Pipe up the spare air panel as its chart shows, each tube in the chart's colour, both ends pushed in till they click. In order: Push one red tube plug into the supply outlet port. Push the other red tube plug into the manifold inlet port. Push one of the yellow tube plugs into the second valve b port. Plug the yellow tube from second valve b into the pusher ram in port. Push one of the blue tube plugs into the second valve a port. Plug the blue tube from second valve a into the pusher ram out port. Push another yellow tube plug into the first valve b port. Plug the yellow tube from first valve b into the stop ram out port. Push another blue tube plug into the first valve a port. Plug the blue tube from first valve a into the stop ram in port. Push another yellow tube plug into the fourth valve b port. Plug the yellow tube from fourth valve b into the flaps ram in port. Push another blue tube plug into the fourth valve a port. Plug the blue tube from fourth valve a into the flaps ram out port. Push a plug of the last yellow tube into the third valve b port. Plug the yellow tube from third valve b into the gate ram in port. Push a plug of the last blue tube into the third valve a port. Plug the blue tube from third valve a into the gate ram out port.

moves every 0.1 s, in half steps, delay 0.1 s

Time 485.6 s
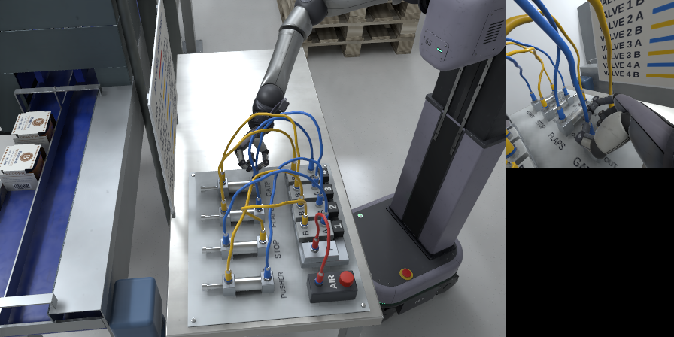C547 R499705439530553420407499464000t517530589i521545592m505537555r492534549e537656545

hold
R500524500m500501498r500501499
hold
hold
R501510498
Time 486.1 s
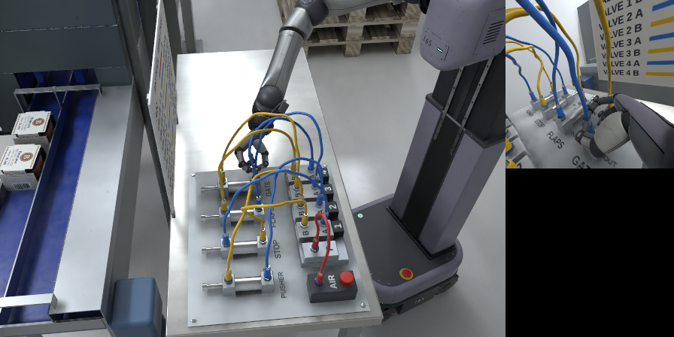C547 R499706439530552420407499464000t518530589i521545592m505538552r492535548e537656544

R501500498r499501499
R501494498
R501492498
hold
R501494498
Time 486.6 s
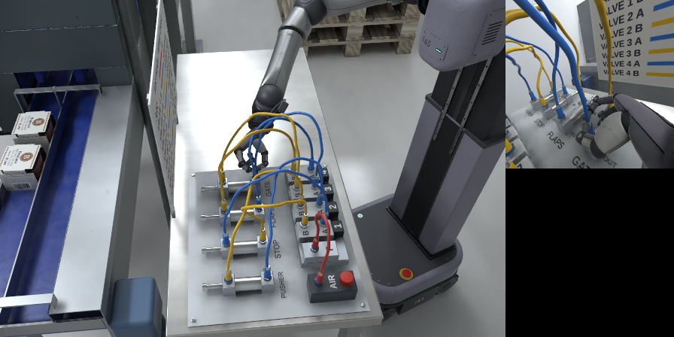C547 R499705439530553421407500464000t516530589i521545592m505538552r491536547e537656545

hold
hold
hold
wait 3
R501496498
hold
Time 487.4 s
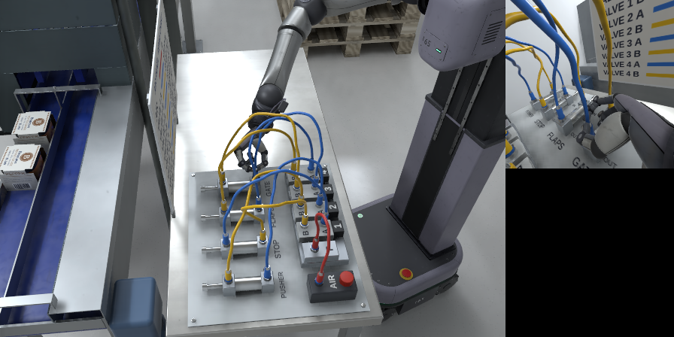C547 R499705439530553421407500464000t515530590i520545592m505538552r491536547e537656545

Rt500509496i497492495
hold
hold
Rt501507497m500500501r500500501
Rt500502499i497499498m500499504r501499504
Rt500496501i496507499m500497507r501498507
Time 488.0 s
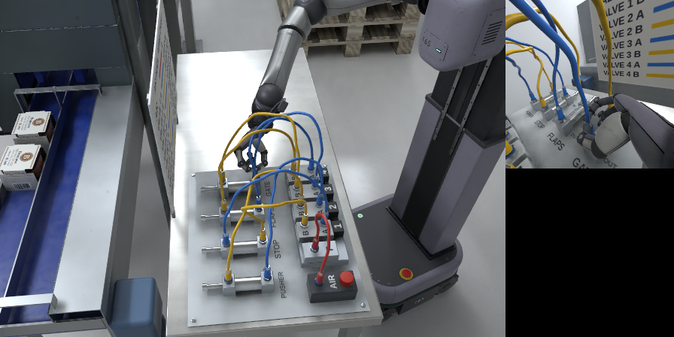C547 R499705439530553421407500464000t515530590i519545592m505538553r491536547e537655545

Rt500494501i496509499m500499506r500500506
R503498499t500494501i497509499m500500505r500499505
R503496502i499505500m500501504
R502494504t500499500i500501500
R503492506
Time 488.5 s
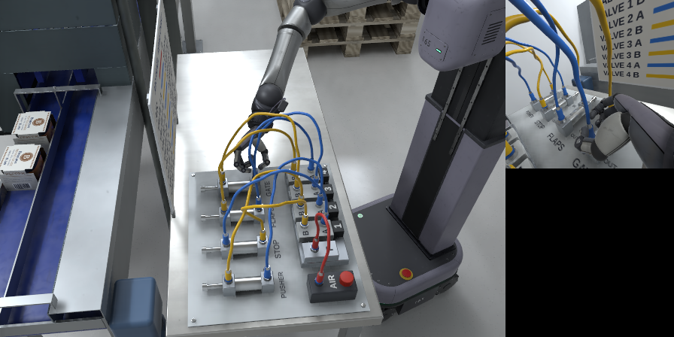C547 R499704439530553421407500464009t514524591i515555591m506536561r492534555e537655545

hold
hold
R502496501
hold
R503498499
